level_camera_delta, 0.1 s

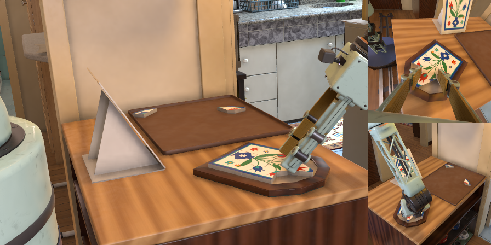R 196 385 997, -59 80 14, 14 -6 99, 59. Camera 439, -2 29 96, 100 7 0

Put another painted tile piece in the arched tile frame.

R500500500500500500515
